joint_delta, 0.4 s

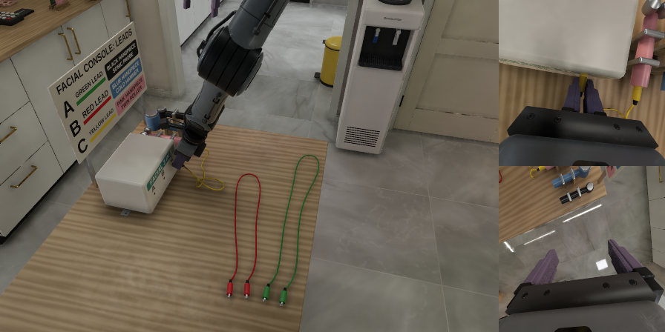R joints 30 -14 -24 77 18 -103 92, 565 12 386, 8 11 -99, 99 14 10, 94. L joints 12 46 -66 77 -1 -37 -88, 392 370 61, 43 16 -89, 34 -94 0, 12. Torso joints 772. Base. Camera -256 948 816, 41 -61 -67, -83 -56 0

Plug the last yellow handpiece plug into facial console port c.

L498502500504499498501520 B500500500
